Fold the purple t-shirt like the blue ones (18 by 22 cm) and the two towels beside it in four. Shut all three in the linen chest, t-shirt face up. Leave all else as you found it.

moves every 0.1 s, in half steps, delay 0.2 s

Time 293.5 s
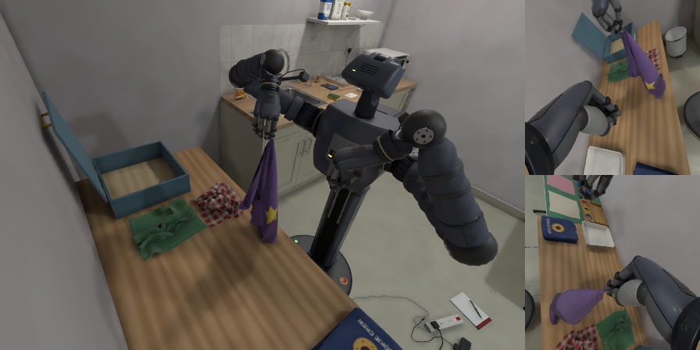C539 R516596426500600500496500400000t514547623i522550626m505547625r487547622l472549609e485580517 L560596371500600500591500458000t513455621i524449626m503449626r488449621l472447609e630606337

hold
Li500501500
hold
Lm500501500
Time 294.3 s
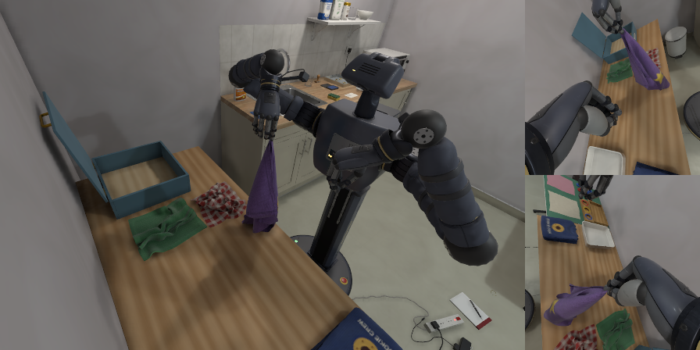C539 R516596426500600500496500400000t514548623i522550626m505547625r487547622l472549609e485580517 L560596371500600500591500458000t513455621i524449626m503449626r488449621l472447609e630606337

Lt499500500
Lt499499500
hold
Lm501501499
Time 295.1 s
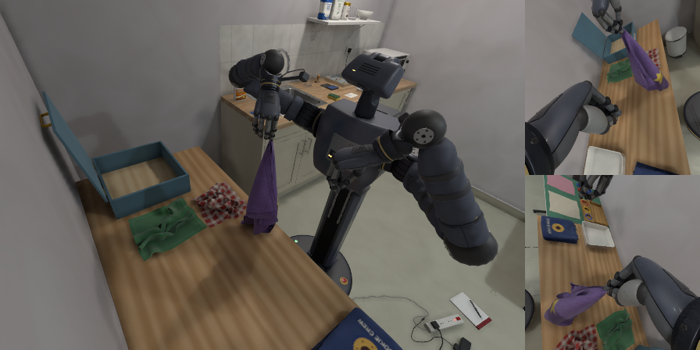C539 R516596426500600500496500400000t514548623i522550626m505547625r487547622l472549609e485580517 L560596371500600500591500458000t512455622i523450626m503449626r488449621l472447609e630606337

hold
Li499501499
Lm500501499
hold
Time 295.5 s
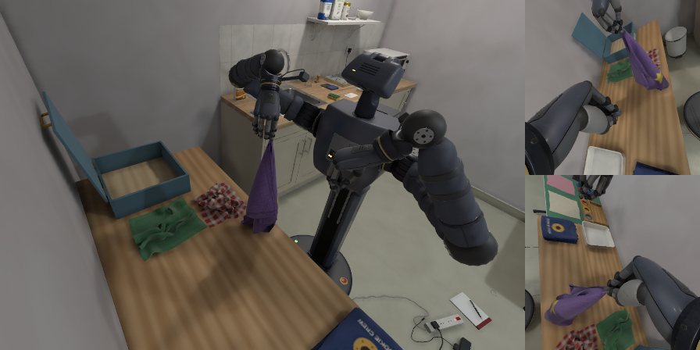C539 R516596426500600500496500400000t514548623i522550626m505547625r487547622l472549609e485580517 L560596371500600500591500458000t512455622i523450626m503449626r488449621l472447609e630606337

Lt499500499
hold
hold
hold
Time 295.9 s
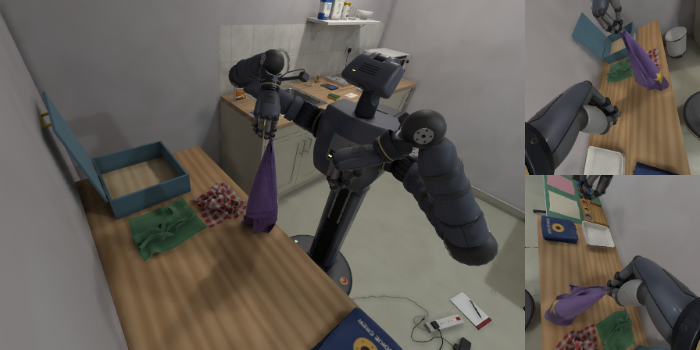C539 R516596426500600500496500400000t514548623i522550626m505547625r487547622l472549609e485580517 L560596371500600500591500458000t512456622i522451625m503448626r488449621l472447609e630606337

Lm500501500
hold
Li501498501
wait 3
Li500501500
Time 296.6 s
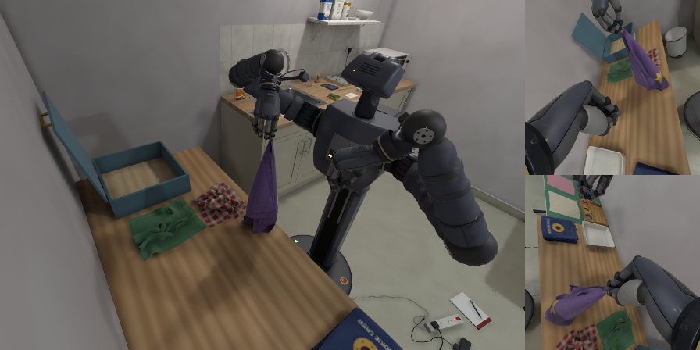C539 R516596426500600500496500400000t514548623i522550626m505547625r487547622l472549609e485580517 L560596371500600500591500458000t512456621i523450626m503449626r488449621l472447609e630606337

hold
Li499501500
hold
hold
Li500501500
Lt499499500i500501500
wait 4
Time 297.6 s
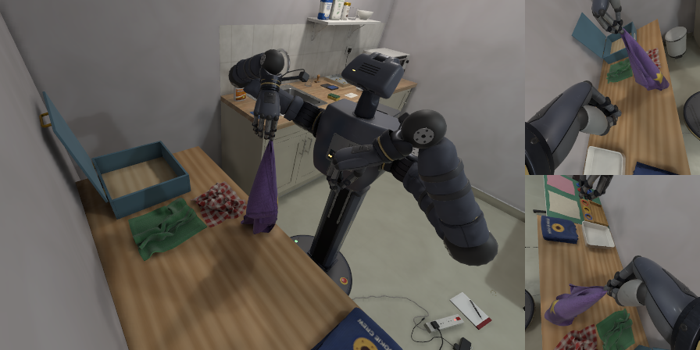C539 R516596426500600500496500400000t514548623i522550626m505547625r487547622l472549609e485580517 L560596371500600500591500458000t512456622i522450626m503449626r488449621l472447609e630606337

hold
hold
hold
Li499501500
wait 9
R499500498 B499500500
R496500495 B497500499
R493498492 B495500499
R492498491 B493500500
R488500489 B491500500
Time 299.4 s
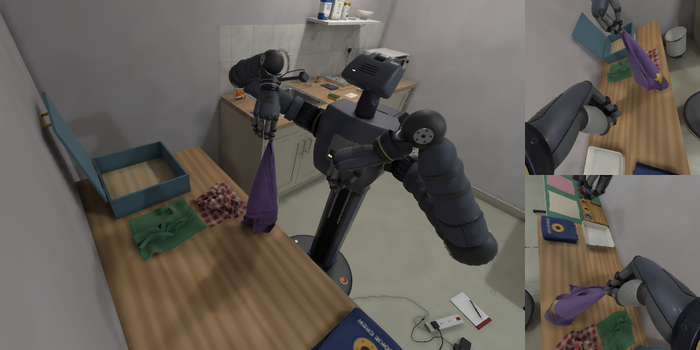C539 R516596426500600500496500400000t514548623i522550626m505547625r487547622l472549609e486580517 L561596371500600500591500458000t512455622i522450626m503449626r488449621l472447609e630606337

R485500486 B490500500
R484500485 B488500500
R483498483 B487500500
R481498482 B486500500
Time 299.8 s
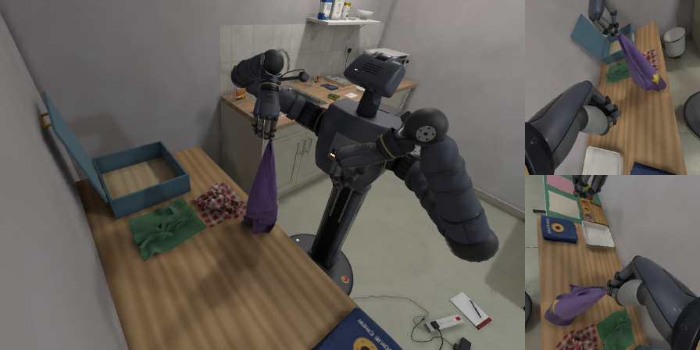C539 R516596426500600500496500400000t514548623i522550626m505547625r487547622l472549609e488580518 L563596374500600500591500458000t512455622i522450626m503449626r488449621l472447609e633606340

R480500480 B486500500
R477500480 B485500500
R477500480 B484500500
R479500479 B484500500
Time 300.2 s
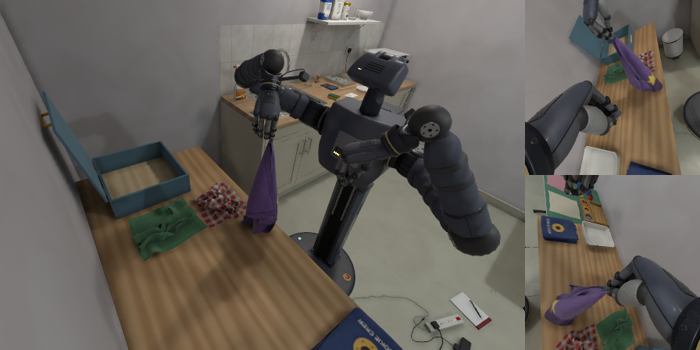C539 R516596426500600500496500400000t514548623i522550626m505547625r487547622l472549609e493580519 L568596379500600500591500458000t512455622i522450626m503449626r488449621l472447609e638606345

R480500480e500496487 B485500500
R477500480e501494489 B485500500
R479498479 B485500500
R481500482 Li499502499 B486500500
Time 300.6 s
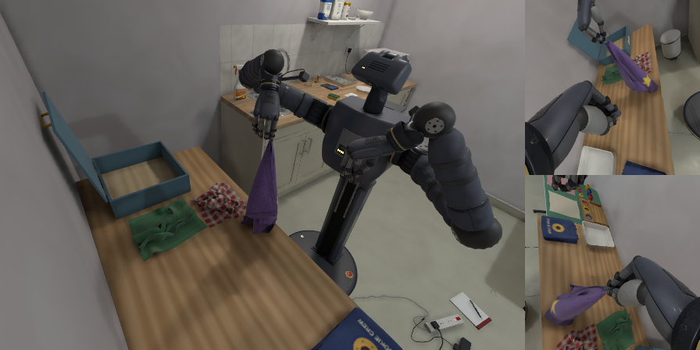C539 R516596426500600500496500400000t514548623i522550626m505547625r487547622l472549609e496580520 L573596383500600500591500458000t512455622i522450626m503449626r488449621l472447609e642606349

R484500485 B488500500
R484500485 B489500500
R485500486 B491500500
R488500489 B492500500
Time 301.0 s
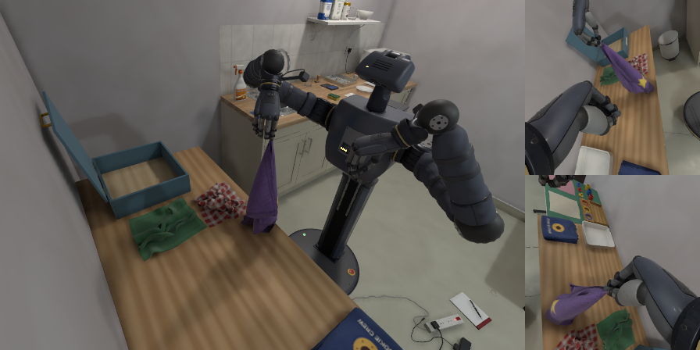C539 R516596426500600500496500400000t514548623i522550626m505547625r487547622l472549609e501580522 L578596388500600500591500458000t511455622i521450625m503449626r488449621l472447609e647606354

R492500491 B494500500
R495500494 B496500500
Lt499500499
hold
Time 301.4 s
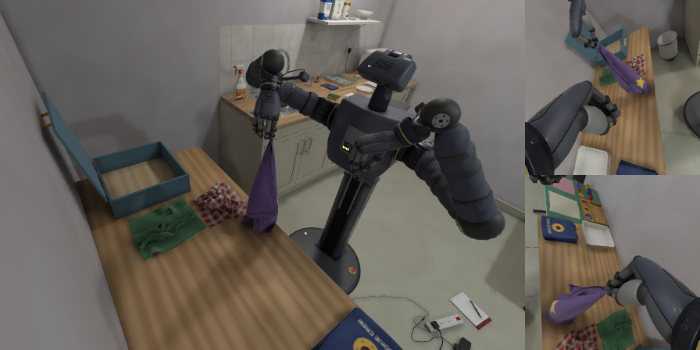C539 R516596426500600500496500400000t514548623i522550626m505547625r487547622l472549609e503580522 L580596390500600500591500458000t511455622i521450625m503449626r488449621l472447609e649606356

R499500498 Li500502500
Lt499500500
hold
hold
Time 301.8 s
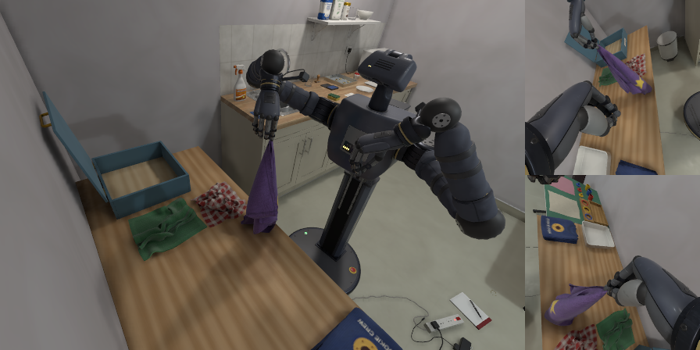C539 R516596426500600500496500400000t514548623i522550626m505547625r487547622l472549609e503580522 L580596390500600500591500458000t511456621i521450625m503449626r488449621l472447609e649606356

L500508500503494500500m500501499
L498518501507486499500t499505501i500496501m499496500r499495501l499495501
L497528503511478501500t499518502i501486502m500486501r499487501l499488501
L494534502514472501500t499526502i501478501m499476502r500483500l499480501
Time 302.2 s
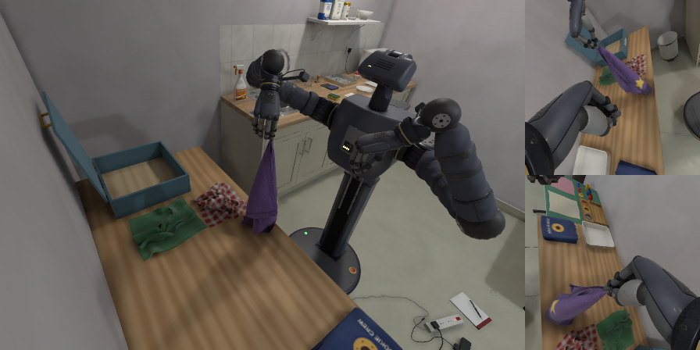C539 R516596426500600500496500400000t514548623i522550626m505547625r487547622l472549609e503580522 L580597390500600502592501461000t511456621i521450625m503449626r488449621l472447609e651607356

L494536502514470501500t501523501i500479500m501485500r501481500l500484500
L491536505514470501500t502513500i499487499m501488499
L490536506516470500500t502504500i499494499l502493499
L488536505516470500500t502500500m501497499r500497500l501495499
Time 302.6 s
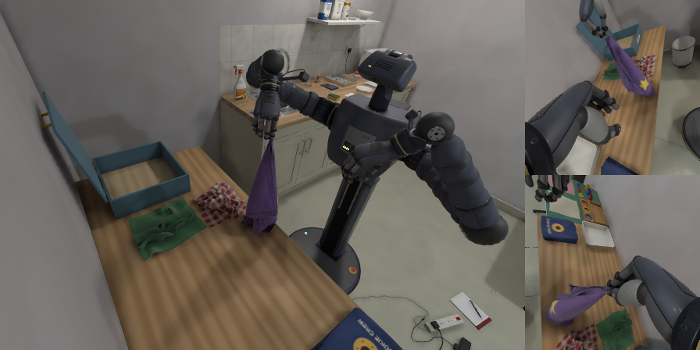C539 R516596426500600500496500400000t514548623i522550626m505547625r487547622l472549609e503580522 L579604391498599510598504479034t510479624i522431627m502429627r487432622l471429610e655612356

L488536505514470501500
L487536506514470501500
L487536506514470501500t501500501
L485536507514472501500
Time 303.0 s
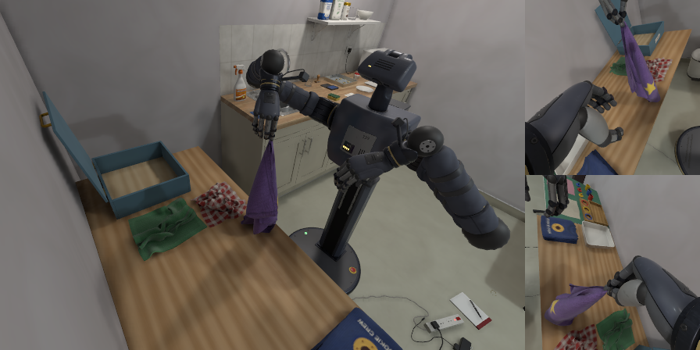C539 R516596426500600500496500400000t514548623i522550626m505547625r487547622l472549609e503580522 L576613393494597522600505506043t513482623i521425626m504425626r488424622l472422609e661617356

L484536506516472500500
L484536506516470500500t501499500
L484534509514470501500
L484534509514470501500t501499500
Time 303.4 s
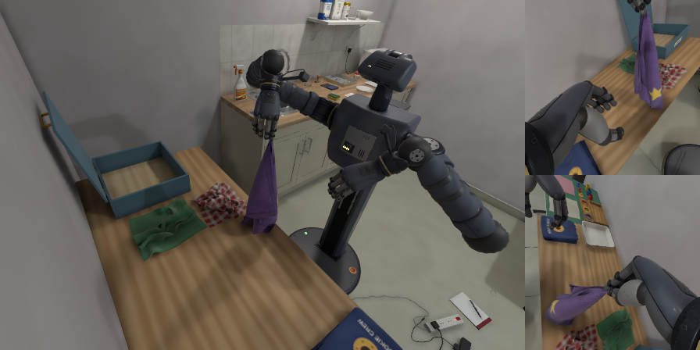C539 R516596426500600500496500400000t514548623i522550626m505547625r487547622l472549609e503580522 L572620394488594531597504525043t514483624i521425626m504425626r488424622l472422609e662620356

L482536507514470504500
L481534509512470508500
L478532508511470509500
L477532510510470512500
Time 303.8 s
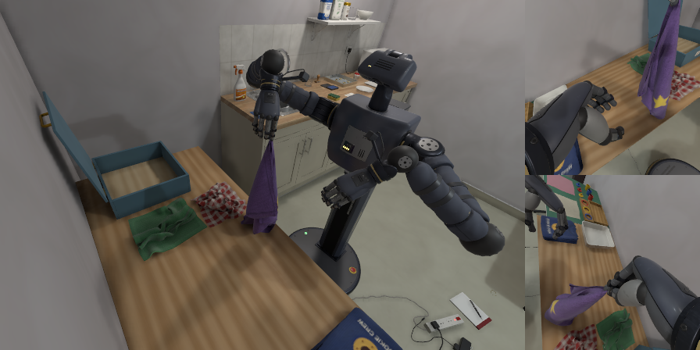C539 R516596426500600500496500400000t514548623i522550626m505547625r487547622l472549609e503580522 L568628396479590537588501547042t514482624i521425626m504425626r488424622l472422609e663625357

L472532511509470513500
L469532511510470512500
L468532509510470512500
L465534509510472512500
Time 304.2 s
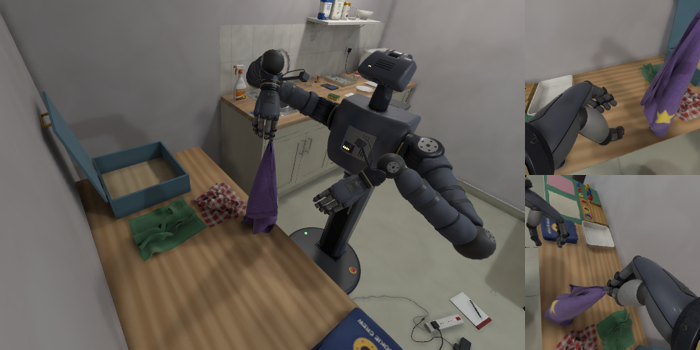C539 R516596426500600500496500400000t514548623i522550626m505547625r487547622l472549609e503580522 L562635398463585538575503567042t515481624i521425626m504425626r488424622l472422609e661631358

L464532513510472512500e464538513
L464532513509470513500e455538518
L462532514509470513500
L461534516510470512500
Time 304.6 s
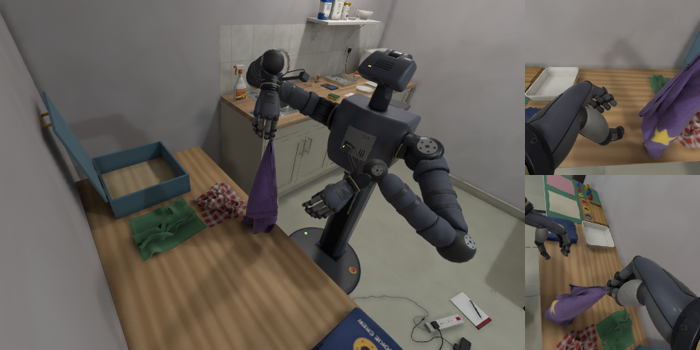C539 R516596426500600500496500400000t514548623i522550626m505547625r487547622l472549609e503580522 L554642400447577535558503582042t515481624i521425626m504425626r488424622l472422609e654639361

L462534517510470512500
L463534519508472512500
L467532520505476512500
L470530521505480512500
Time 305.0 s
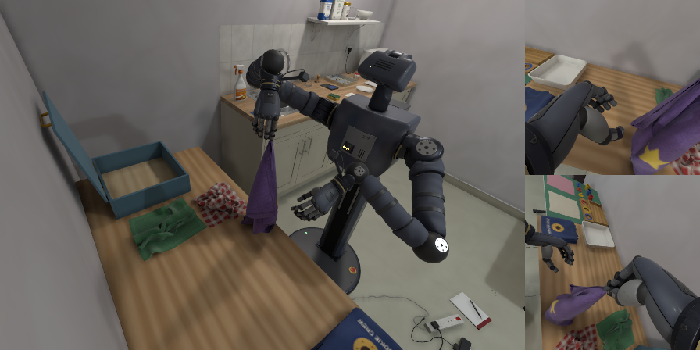C539 R516596426500600500496500400000t514548623i522550626m505547625r487547622l472549609e503580522 L545649404433569526537501593042t515481624i521425626m504425626r488424622l472422609e643650367

L476522515502486509500e474522525
L484514512501492504500e483510514
L492508507500496503500e491506508
hold
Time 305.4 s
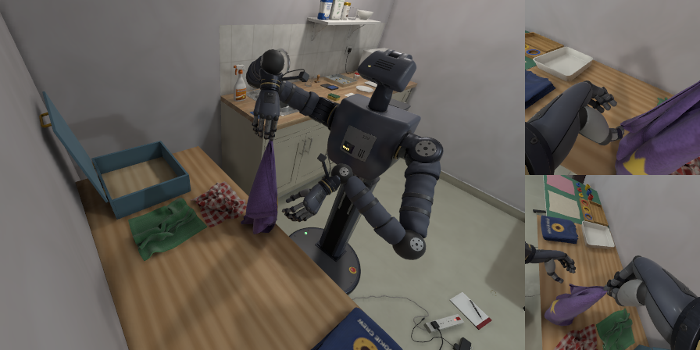C539 R516596426500600500496500400000t514548623i522550626m505547625r487547622l472549609e503580522 L538655407424563518523500597042t515481624i521425626m504425626r488424622l472422609e635657374

hold
hold
hold
hold
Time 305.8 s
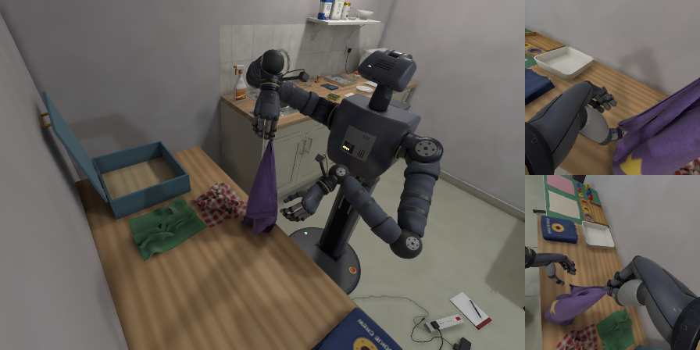C539 R516596426500600500496500400000t514548623i522550626m505547625r487547622l472549609e503580522 L537656408423562516521500598042t515481624i521425626m504425626r488424622l472422609e634658375

L496504501
L489510502
L483516504
L480518507
L478518506
L478518506
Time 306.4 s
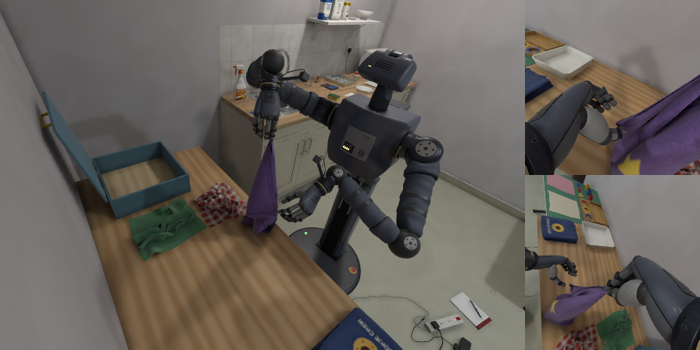C539 R516596426500600500496500400000t514548623i522550626m505547625r487547622l472549609e503580522 L534658409423562516521500598042t515481624i521425626m504425626r488424622l472422609e632659376

L478520506
L477520507
L480518507
L484516506e491500505
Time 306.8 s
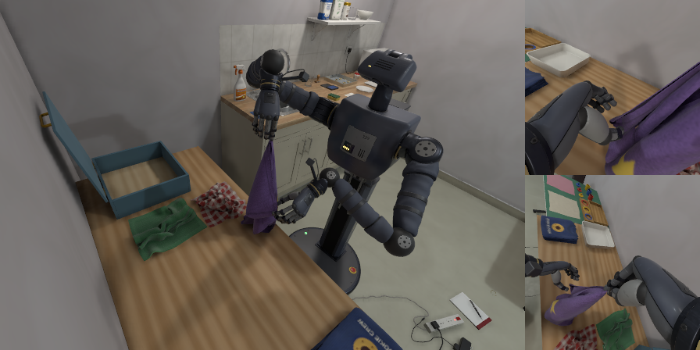C539 R516596426500600500496500400000t514548623i522550626m505547625r487547622l472549609e503580522 L529662410423562516521500598042t515481624i521425626m504425626r488424622l472422609e630661379

L488512505
L491506502
hold
hold
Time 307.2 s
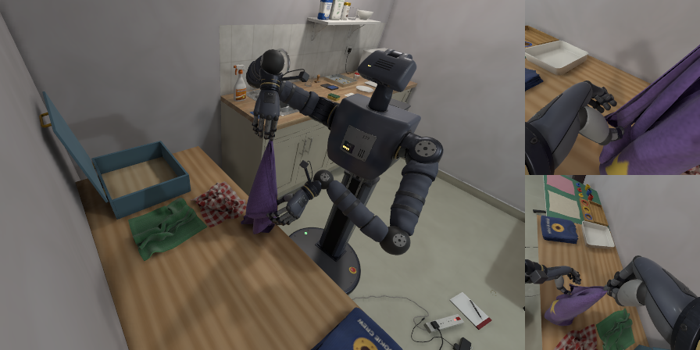C539 R516596426500600500496500400000t514548623i522550626m505547625r487547622l472549609e503580522 L525666411423562516521501598042t515481624i521425626m504425626r488424622l472422609e628661381

L500500500
hold
Li500502500m500501500r500501500l500501500
Lt500495500i500506500m500506500r500505500l500506500
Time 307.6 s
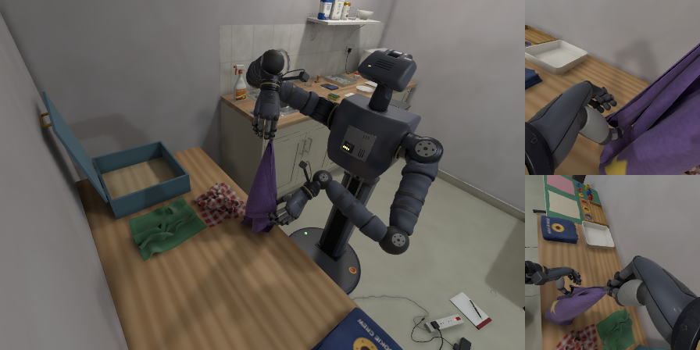C539 R516596426500600500496500400000t514548623i522550626m505547625r487547622l472549609e503580522 L525666411423562516521500598042t515481624i521425626m504425626r488424622l472422609e627662381

Li500506500
Li500507500m500506500r500506500l500505500
Lt500496500i500507500m500506500r500506500l500505500
Lt500496500i500507500m500506500r500506500l500505500
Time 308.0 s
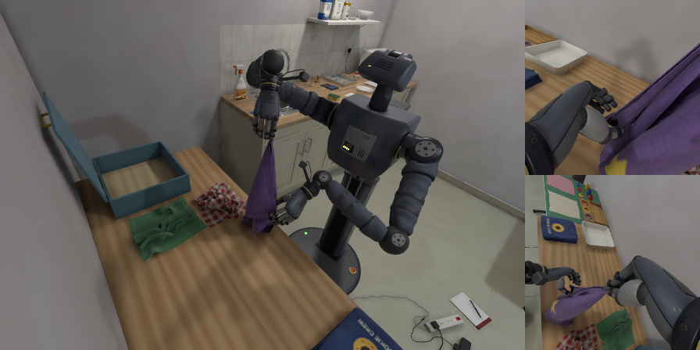C539 R516596426500600500496500400000t514548623i522550626m505547625r487547622l472549609e503580522 L525666411423562516521500598034t515478624i521430626m504429626r488428622l472427609e627662381

Lt500496500i500507499m500506499r500506500l501505500
Lt500496500i500507499m500506499r500506500l501505500
Lt500496500i500506500m500505500r500506500l500505500
Lt500496500m500504500r500506500l500505500
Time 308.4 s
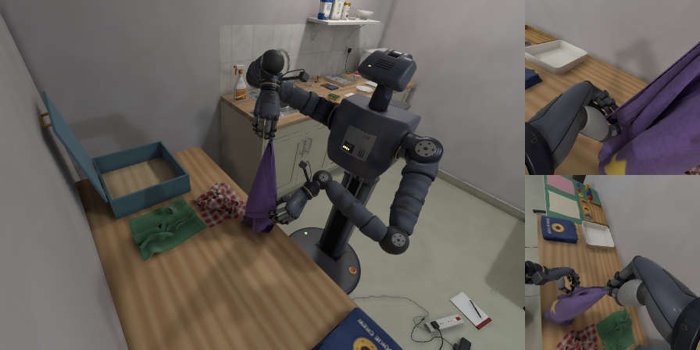C539 R516596426500600500496500400000t514548623i522550626m505547625r487547622l472549609e503580522 L525666411423562516521500598021t515473624i521439625m504437625r488436622l472433609e627662381

Lt500495500i500505500m500504500r500506500l500505500
Lt500495500i500506500m500505500r500506500l500505500
Lt500495500i500506500m500505500r500506500l500505500
Lt500495500i500506499m500505500r500506499l500505500
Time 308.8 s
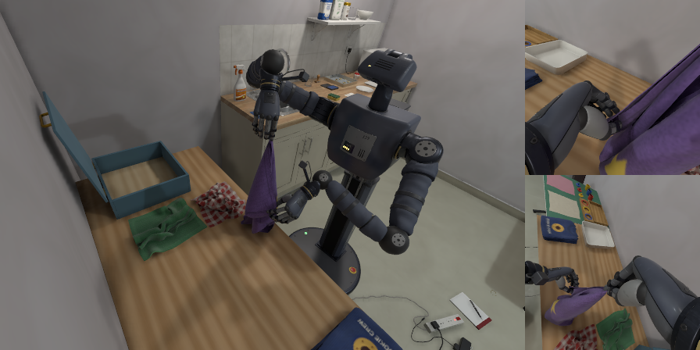C539 R516596426500600500496500400000t514548623i522550626m505547625r487547622l472549609e503580522 L525666411423562516521500598011t515469624i521444626m504442625r488442622l472439609e627662381

Lt500495500i500506498m500505500r500506499l500505500
Lt500495500m500505500r500505500l500505500
Lt500494500m500505500l500505500
Lt500493500m500504500l500505500
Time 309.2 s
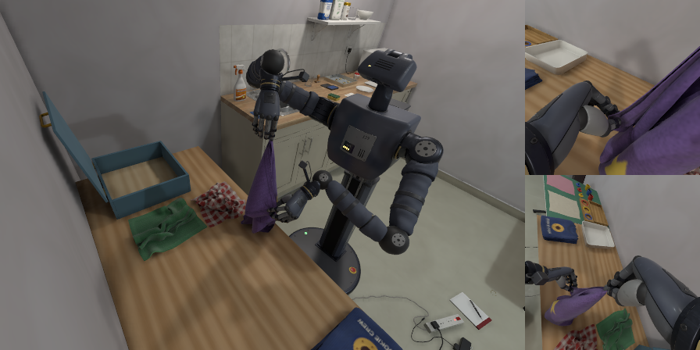C539 R516596426500600500496500400000t514548623i522550626m505547625r487547622l472549609e503580522 L525666411423562516521500598000t515464625i521451625m504448625r488450621l472445609e627662381

Lt501492499
Lt502487496i499505498m501504498
Lt504470487i497515494m501509495
Lt506457475i496523488m502513492
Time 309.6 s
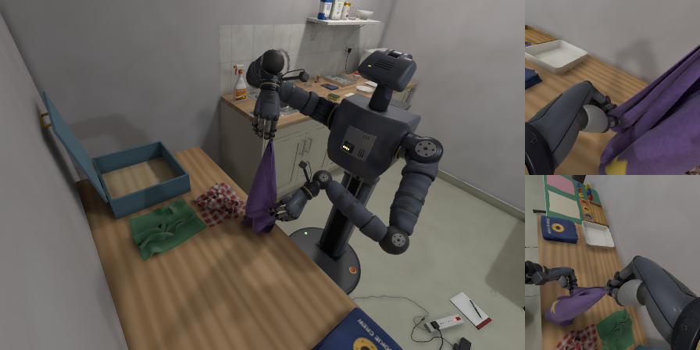C539 R516596426500600500496500400000t514548623i522550626m505547625r487547622l472549609e503580522 L525666411423562516521500598000t514462626i522450625m504451626r488453622l472451609e627662381

Lt507455472i495524487m502514492
Li493521488
Li495523487
Lt508458474i496524487
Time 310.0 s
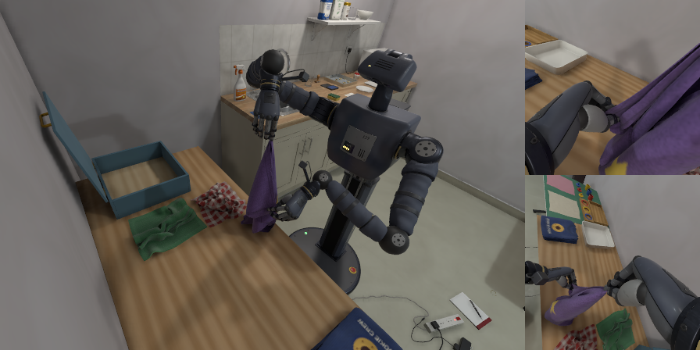C539 R516596426500600500496500400000t514548623i522550626m505547625r487547622l472549609e503580522 L525666411423562516521500598000t514457624i523452625m502452626r488453622l472451609e627662381

hold
hold
L503494495500502497500
L509488489500504497500
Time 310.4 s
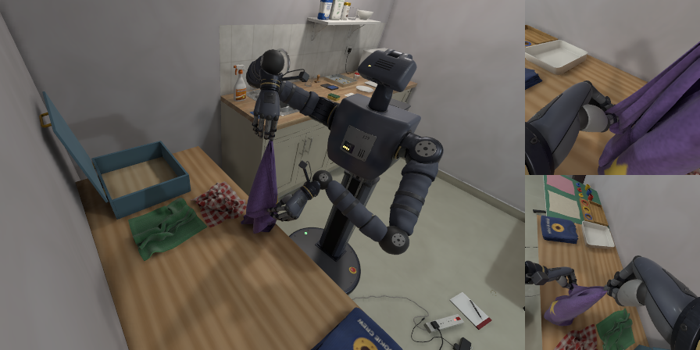C539 R516596426500600500496500400000t514548623i522550626m505547625r487547622l472549609e503580522 L525666411423562516521500598000t513457624i522451625m503452626r488453622l472451609e627662381

L514482483499506496500
L516476478498508494500
L517474477498508491500
L516474478498508491500
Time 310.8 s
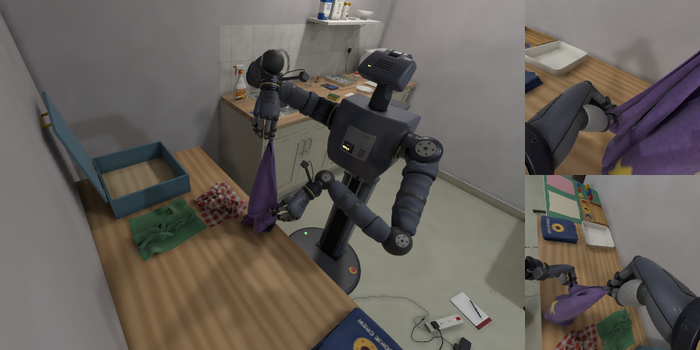C539 R516596426500600500496500400000t514548623i522550626m505547625r487547622l472549609e503580522 L526664409425563518524500597000t513456624i522451625m503452626r488453622l472451609e629660378

L516474478496508493500
L517474477498508491500e515470474
L517474477498508491500e515468474
L514476477496508493500e514472477
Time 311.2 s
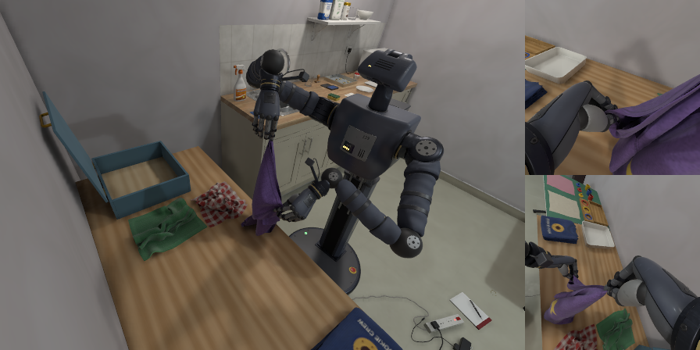C539 R516596426500600500496500400000t514548623i522550626m505547625r487547622l472549609e503580522 L530659404430568521530501596000t513456624i522450625m503452626r488453622l472451609e632655373

L514478480498506494500
L512480484499506493500
L509484487
L508490491500504497500
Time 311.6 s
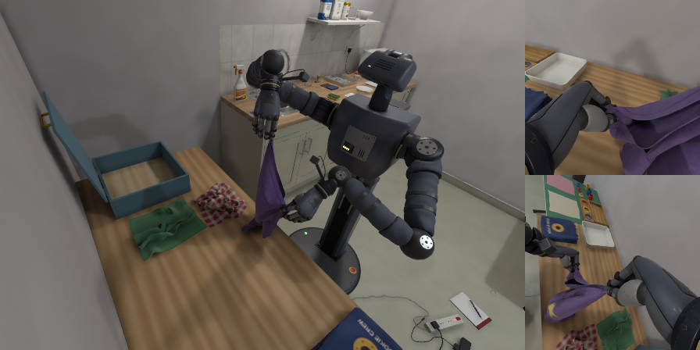C539 R516596426500600500496500400000t514548623i522550626m505547625r487547622l472549609e503580522 L534654400435572524535501594000t513456624i522450625m503452626r488453622l472451609e635649368

L505494496499502498500
hold
hold
hold
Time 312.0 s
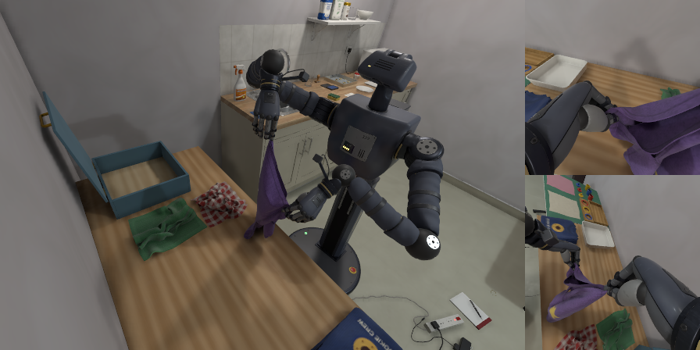C539 R516596426500600500496500400000t514548623i522550626m505547625r487547622l472549609e503580522 L536651397438574525537500593000t513456624i522450625m503452626r488453622l472451609e637646367

hold
hold
L500500500
hold
hold
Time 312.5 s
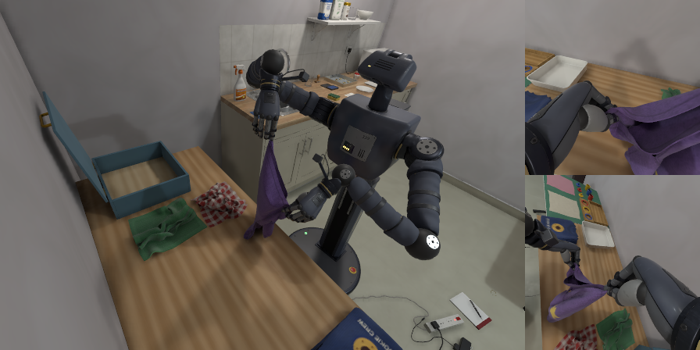C539 R516596426500600500496500400000t514548623i522550626m505547625r487547622l472549609e503580522 L536651397438574525537500593000t513456624i522450625m503452626r488453622l472451609e637646367

hold
R500498500 L506496495499502498500
L511492488499506498500
R502496499 L518486481499508496500
R502494499 L523480478498510494500
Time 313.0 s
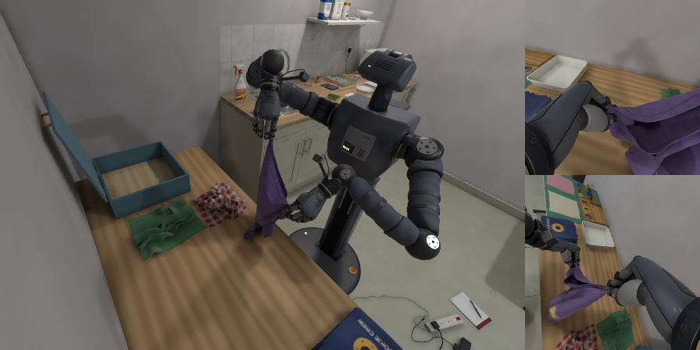C539 R516596426500600500496500400000t514548623i522550626m505547625r487547622l472549609e503580522 L536651397439575525538500592000t513456624i522450626m503452626r488453622l472451609e639645366

R501494502 L523478475498510494500
R501494502 L523476475498510494500
R500494500 L523474478496510495500e531470484
R500494500 L521476479496510495500
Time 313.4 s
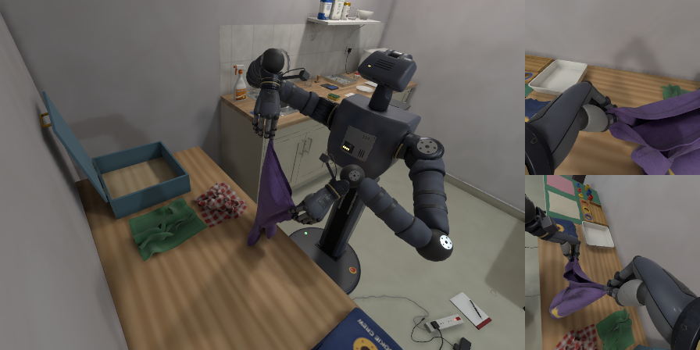C539 R516595426500600500496500400000t514548623i522550626m505547625r487547622l472549609e503580522 L541647392444578528545500589000t513456624i522450626m503452626r488453622l472451609e645641362

L520474477498512494500
R500496500 L517472477498512494500
R500494500 L516470478498510494500
R500494500 L514468480498510494500
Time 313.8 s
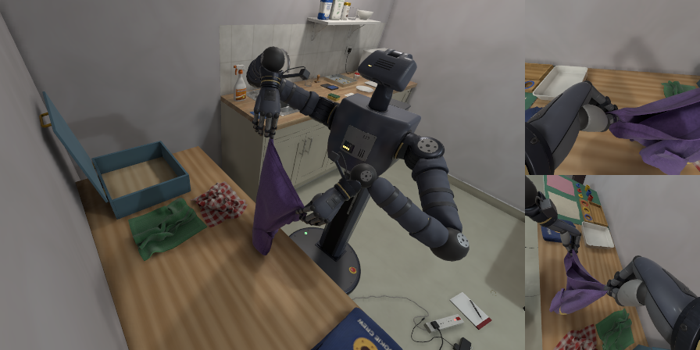C539 R516594426500600500496500400000t514548623i522550626m505547625r487547622l472549609e503579522 L546642388448580531551500586000t513456624i522450626m502452626r488453622l472451609e650636360

R501494502 L516468481495512494500
L514468483495512494500
R500496500 L511466482495510494500
R500496500 L511466482495510494500
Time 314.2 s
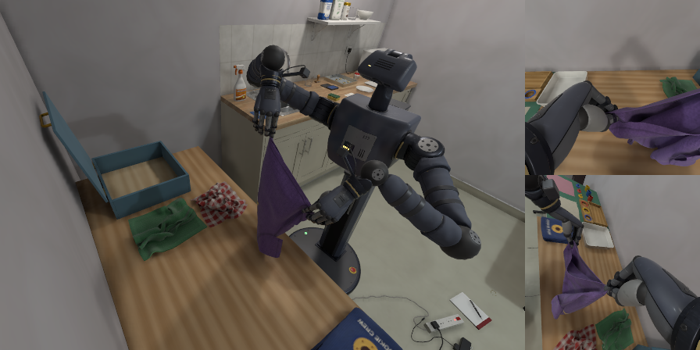C539 R516593426500600500496500400000t514548623i522550626m505547625r487547622l472549609e504579521 L549635383455583532558500581000t513455624i522450626m502452626r488453622l472451609e653631358

R500494500 L511464485495510494500
L511464485495510494500
R500496500 L509464487495510494500m503514492
R500496500 L508462488495510494500
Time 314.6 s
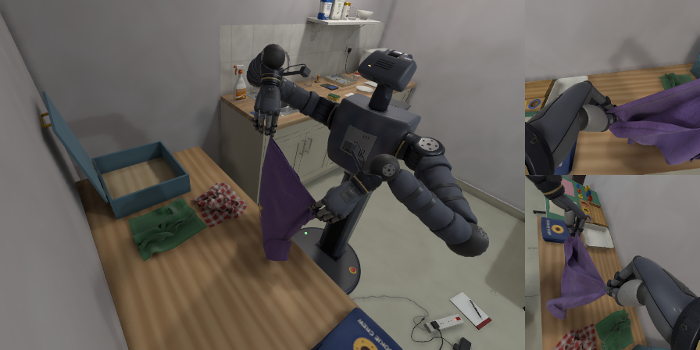C539 R516592426500600500496500400000t514548623i522550626m505547625r487547622l472549609e504578521 L552627379461586532565500576000t513455624i522450626m502452626r488453622l472451609e654625357

R500494500 L509462489495510494500
L508462491495510494500
R500496500 L506462492495510494500
L506460492493508495500
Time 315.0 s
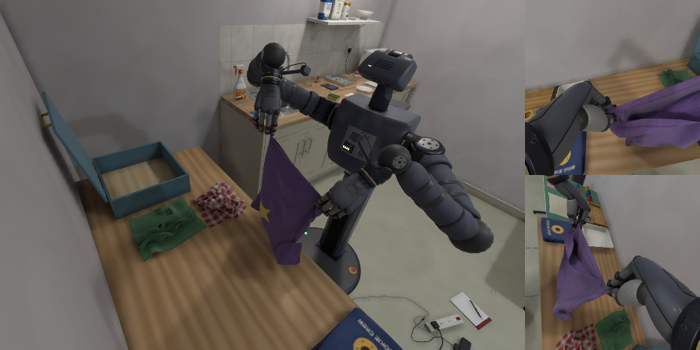C539 R516591426500600500496500400000t514548623i522550626m505547625r487547622l472549609e504578521 L554619376468589532570500571000t513455624i522450626m503451626r488453622l472451609e652620356

R501496502 L505460493493508495500
L503460495493508495500
R500498500 L505460493493508495500
R500498500 L505460493493508495500
